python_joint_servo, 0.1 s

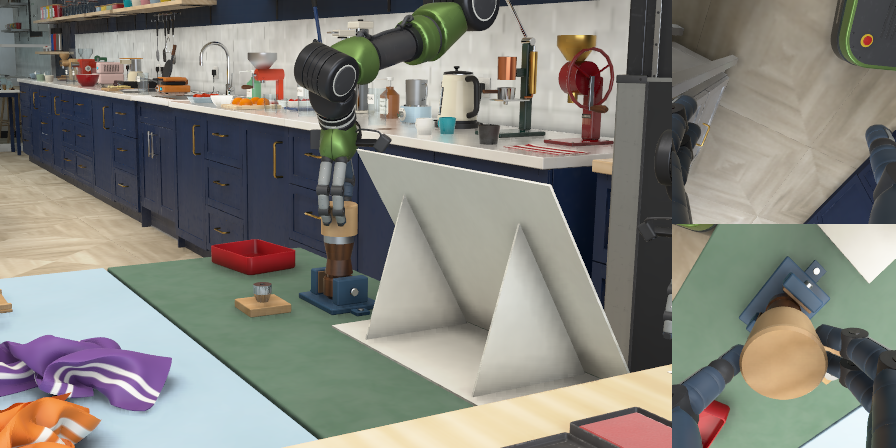R joints 7 36 41 -19 -111 -31, 589 -312 951, 0 1 -100, 92 39 1, 50, tips 0 -35 145, 12 32 146, -12 32 146. L joints 0 19 50 0 -109 0, 477 222 849, 0 0 -100, -100 0 0, 126, tips 0 75 145, 12 -74 147, -12 -74 147. Torso joints 830. Base. Camera 1747 592 1204, -77 -61 -18, -62 79 0
right.servo_j([0.116, 0.628, 0.712, -0.338, -1.945, -0.547])
right.gripper.move(0.050)
right.move_thumb(0.000, -0.035, 0.145)
right.move_index(0.012, 0.032, 0.146)
right.move_middle(-0.012, 0.032, 0.146)
left.servo_j([0.001, 0.335, 0.873, -0.001, -1.905, 0.000])
left.gripper.move(0.126)
left.move_thumb(0.000, 0.075, 0.145)
left.move_index(0.012, -0.074, 0.147)
left.move_middle(-0.012, -0.074, 0.147)
torso.move(0.830)
base.move(0.000, 0.000, 0.000)

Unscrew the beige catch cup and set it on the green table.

right.servo_j([0.058, 0.497, 0.935, -0.622, -1.750, -1.119])
right.gripper.move(0.035)
right.move_thumb(0.000, -0.012, 0.139)
right.move_index(0.012, 0.016, 0.143)
right.move_middle(-0.012, 0.016, 0.143)
left.servo_j([0.000, 0.338, 0.868, 0.000, -1.904, 0.000])
